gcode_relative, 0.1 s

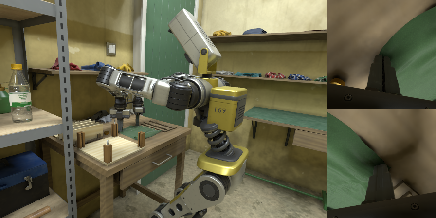R 506 -50 814, 0 0 -100, 79 -61 0, 0. L 505 93 814, 0 -1 -100, -78 -62 0, 1. Base. Camera -298 791 1182, 57 -79 -22, -80 -59 6

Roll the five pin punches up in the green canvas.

T1 G91 G1 X0.0 Y-0.1 Z2.7
T2 G91 G1 X-0.4 Y0.1 Z2.3 A0.0 B0.0 C0.0 S5.6
